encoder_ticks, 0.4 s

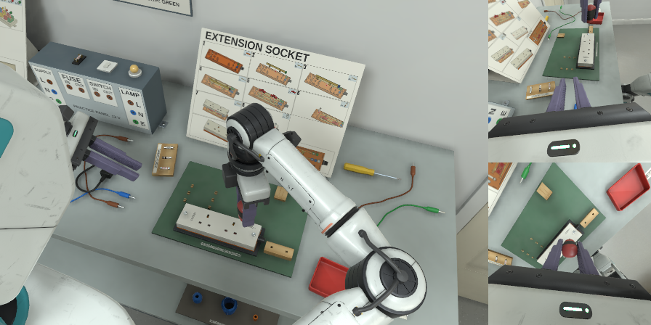R joints 91 37 -79 100 -87 102 117, 459 -160 120, 0 -1 -100, -81 -59 1, 35. L joints 36 49 -27 112 -90 73 -32, 476 125 104, 24 -73 -64, -95 -31 0, 20. Torso joints 336. Camera 51 -293 821, 59 21 -78, 36 -93 3
3081,2469,1152,3183,1055,3206,3379,35,2455,2603,1743,3323,1025,2874,1686,20,336

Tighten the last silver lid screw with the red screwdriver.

3087,2416,1155,3167,1057,3211,2862,25,2457,2603,1743,3323,1026,2876,1688,20,335
